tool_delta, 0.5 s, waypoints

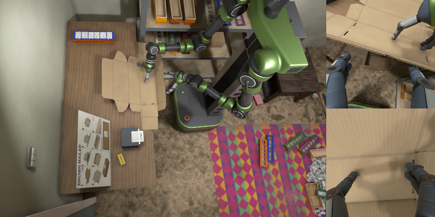R 69 1546 790, -19 98 0, -10 -2 99, 107, tips 0 -62 146, 12 63 146, -12 62 146. L 220 1524 712, -78 62 -13, -26 -12 96, 126, tips 0 73 146, 12 -74 147, -12 -74 147. Base. Camera 2367, 13 94 32, 99 -13 0

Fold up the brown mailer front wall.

R492502513500498500506t500496499i500501500m500505501 L556513532499500498500t500504499m500499500 B500500500
